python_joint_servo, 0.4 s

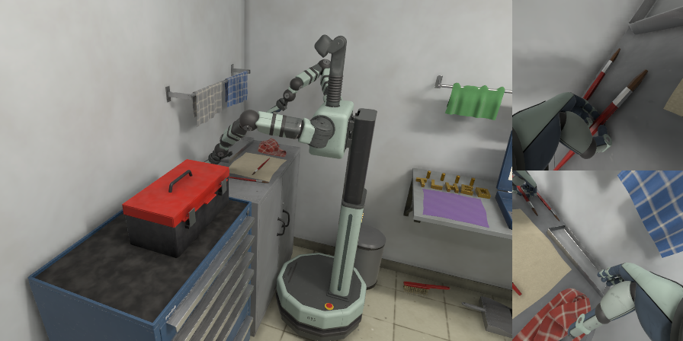R joints 154 50 38 138 56 9 -13, 427 -235 1091, 0 0 -100, 100 0 0, 81, tips 13 -10 103, 18 89 104, 3 90 105, -11 90 102. L joints 105 19 34 78 20 7 -33, 635 170 898, 0 0 -100, -99 15 0, 5, tips 14 -26 91, 15 -50 92, 5 -37 62, -9 -34 56. Torso joints 797. Base. Camera -168 1622 1734, 31 -84 -44, -94 -35 2
right.servo_j([2.696, 0.870, 0.658, 2.410, 0.984, 0.165, -0.223])
right.gripper.move(0.081)
right.move_thumb(0.013, -0.010, 0.103)
right.move_index(0.018, 0.089, 0.104)
right.move_middle(0.003, 0.090, 0.105)
right.move_ring(-0.011, 0.090, 0.102)
left.servo_j([1.828, 0.331, 0.589, 1.353, 0.350, 0.129, -0.582])
left.gripper.move(0.005)
left.move_thumb(0.014, -0.026, 0.091)
left.move_index(0.015, -0.050, 0.092)
left.move_middle(0.005, -0.037, 0.062)
left.move_ring(-0.009, -0.034, 0.056)
torso.move(0.797)
base.move(0.000, 0.000, 0.000)

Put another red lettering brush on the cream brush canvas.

left.servo_j([1.825, 0.330, 0.588, 1.353, 0.351, 0.128, -0.583])
left.gripper.move(0.001)
left.move_thumb(0.015, -0.029, 0.089)
left.move_index(0.016, -0.047, 0.090)
left.move_middle(0.005, -0.037, 0.059)
left.move_ring(-0.009, -0.034, 0.053)
